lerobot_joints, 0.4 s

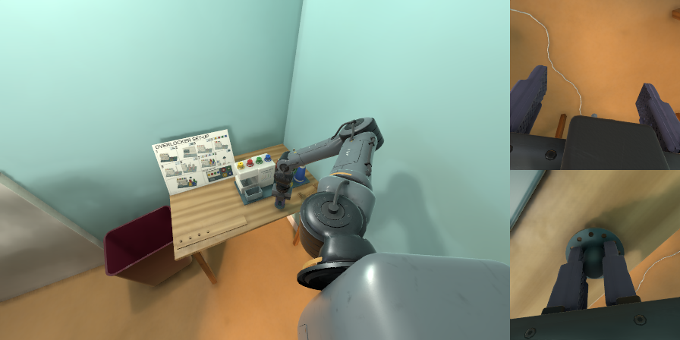R joints 80 123 -124 105 -48 -5 -9, 69 -629 39, 0 0 -100, -97 22 0, 20. L joints 15 -10 -27 81 -11 -99 39, 463 -7 9, 0 0 -100, 0 -100 0, 94. Torso joints 415. Base. Head -86 44. Camera 166 -82 803, 5 -72 -69, -100 -7 0
{"right_j1.pos": 80.3, "right_j2.pos": 123.0, "right_j3.pos": -124.0, "right_j4.pos": 105.1, "right_j5.pos": -47.8, "right_j6.pos": -5.0, "right_j7.pos": -8.5, "right_grip.pos": 22, "left_j1.pos": 14.9, "left_j2.pos": -9.6, "left_j3.pos": -26.7, "left_j4.pos": 81.0, "left_j5.pos": -10.8, "left_j6.pos": -98.8, "left_j7.pos": 38.9, "left_grip.pos": 100, "t1.pos": 414.9, "forward.pos": 0.0, "left.pos": 0.0, "turn_left.pos": 0.0, "pan.pos": -86.0, "tilt.pos": 43.8}

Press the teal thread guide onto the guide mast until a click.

{"right_j1.pos": 75.1, "right_j2.pos": 128.8, "right_j3.pos": -107.9, "right_j4.pos": 103.8, "right_j5.pos": -59.0, "right_j6.pos": 2.3, "right_j7.pos": -10.7, "right_grip.pos": 0, "left_j1.pos": 14.9, "left_j2.pos": -9.7, "left_j3.pos": -26.7, "left_j4.pos": 81.2, "left_j5.pos": -10.8, "left_j6.pos": -99.0, "left_j7.pos": 38.9, "left_grip.pos": 100, "t1.pos": 413.6, "forward.pos": -0.1, "left.pos": -0.1, "turn_left.pos": 0.0, "pan.pos": -86.0, "tilt.pos": 43.8}
